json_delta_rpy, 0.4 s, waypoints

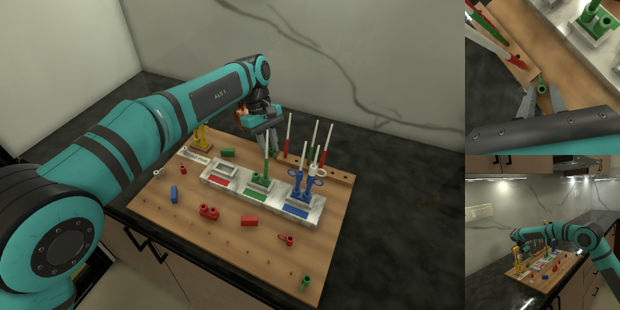R 835 -336 30, -30 -30 -91, -71 71 0, 27. Camera 286 -381 587, 66 19 -72, 22 -97 -6

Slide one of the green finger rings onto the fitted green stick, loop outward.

{"arm": {"position": {"x": -0.4, "y": 0.2, "z": 3.7}, "grip": 0.00}}
